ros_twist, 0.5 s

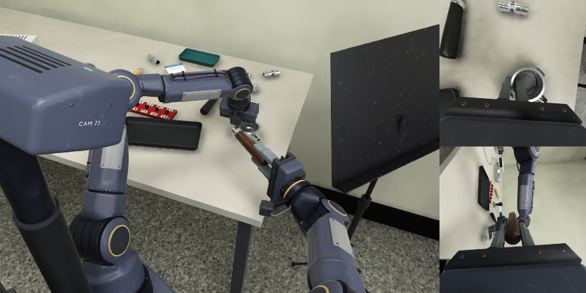R 434 111 184, 6 100 0, 0 0 100, 29. L 590 372 26, 29 22 -93, 61 -79 0, 10. Base. Camera -17 -347 761, 45 60 -66, 83 -56 4

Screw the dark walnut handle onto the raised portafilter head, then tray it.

right_twist: {linear: {x: 0.001, y: 0.001, z: 0.000}, angular: {x: 0.00, y: 0.00, z: 0.00}}
right_gripper: {position: 0.000}
left_twist: {linear: {x: -0.016, y: -0.002, z: 0.061}, angular: {x: -0.01, y: 0.00, z: 0.01}}
left_gripper: {position: 0.000}
cmd_vel: {linear: {x: 0.000, y: 0.000}, angular: {z: 0.000}}
